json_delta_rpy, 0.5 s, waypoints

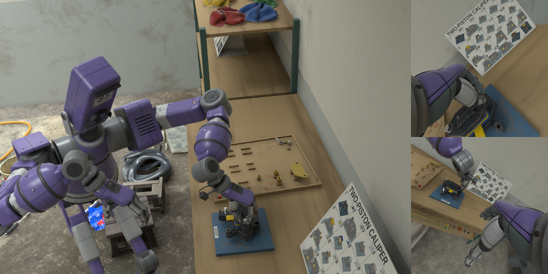R 481 -55 1089, 0 1 -100, 67 74 1, 96, tips 15 -12 123, 21 106 124, 4 106 125, -13 107 122. L 582 297 941, 4 6 -100, -68 -73 -7, 5, tips 16 -37 124, 24 -55 126, 6 -58 125, -10 -41 59. Base. Camera 1479 -371 2014, -71 43 -55, 56 83 -7

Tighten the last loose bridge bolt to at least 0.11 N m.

{"right": {"position": {"x": 0.0, "y": 0.3, "z": 0.0}, "rotation": {"roll": -0.1, "pitch": 0.0, "yaw": 0.0}}, "left": {"position": {"x": -0.9, "y": 1.7, "z": -0.2}, "rotation": {"roll": -0.7, "pitch": -0.1, "yaw": -38.0}, "grip": 0.00, "thumb": {"thumb_x": -0.2, "thumb_y": -20.8, "thumb_z": -8.6}, "index": {"index_x": -2.4, "index_y": 11.6, "index_z": -4.9}, "middle": {"middle_x": 0.1, "middle_y": 11.5, "middle_z": -5.6}, "ring": {"ring_x": 0.0, "ring_y": -1.8, "ring_z": -3.5}}, "base": {"forward": -0.1, "left": 0.1, "turn_left": 0.0}}
